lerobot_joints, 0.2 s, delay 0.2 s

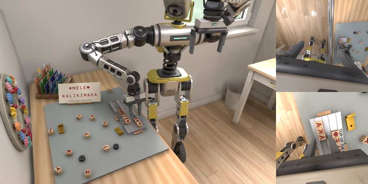R joints 51 78 -81 131 -123 66 41, 320 -283 75, 17 5 -98, 29 -96 1, 38. L joints 136 0 -113 59 -40 98 -127, 442 -14 475, 0 0 -100, 0 -100 0, 110. Torso joints 485. Base. Camera 1157 -405 766, -83 13 -54, 15 99 0
{"right_j1.pos": 50.9, "right_j2.pos": 77.9, "right_j3.pos": -80.7, "right_j4.pos": 130.7, "right_j5.pos": -122.8, "right_j6.pos": 66.1, "right_j7.pos": 41.4, "right_grip.pos": 35, "left_j1.pos": 136.5, "left_j2.pos": 0.0, "left_j3.pos": -113.3, "left_j4.pos": 59.2, "left_j5.pos": -39.7, "left_j6.pos": 97.8, "left_j7.pos": -127.2, "left_grip.pos": 100, "t1.pos": 484.7, "forward.pos": 0.0, "left.pos": 0.0, "turn_left.pos": 0.0}

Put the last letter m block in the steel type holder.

{"right_j1.pos": 51.0, "right_j2.pos": 77.8, "right_j3.pos": -80.7, "right_j4.pos": 130.7, "right_j5.pos": -122.9, "right_j6.pos": 66.3, "right_j7.pos": 41.5, "right_grip.pos": 35, "left_j1.pos": 136.5, "left_j2.pos": 0.2, "left_j3.pos": -113.3, "left_j4.pos": 59.4, "left_j5.pos": -39.8, "left_j6.pos": 97.8, "left_j7.pos": -127.2, "left_grip.pos": 100, "t1.pos": 484.7, "forward.pos": 0.0, "left.pos": 0.0, "turn_left.pos": 4.0}
